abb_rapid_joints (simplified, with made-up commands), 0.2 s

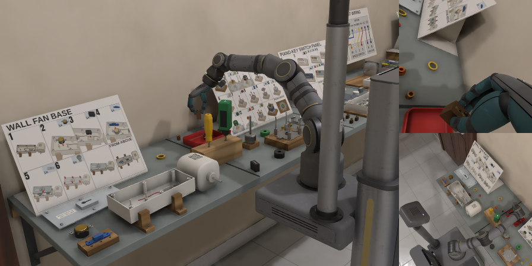R joints 33 55 50 52 -10 62 -52, 635 -8 148, -1 0 -100, 66 75 -1, 13, tips 13 25 104, 17 51 105, 4 51 106. Torso joints 458. Base. Camera -618 1102 703, 70 -62 -36, -68 -73 -5
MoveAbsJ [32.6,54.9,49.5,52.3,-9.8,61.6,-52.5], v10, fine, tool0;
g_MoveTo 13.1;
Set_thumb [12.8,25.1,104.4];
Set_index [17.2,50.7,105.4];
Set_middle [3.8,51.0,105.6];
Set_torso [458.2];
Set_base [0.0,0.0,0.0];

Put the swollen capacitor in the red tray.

MoveAbsJ [33.6,59.4,48.3,55.2,-10.3,55.7,-55.9], v300, fine, tool0;
g_MoveTo 0.0;
Set_thumb [13.7,39.2,99.8];
Set_index [16.9,41.7,102.5];
Set_middle [3.3,45.9,103.3];
Set_base [0.0,-0.1,0.0];
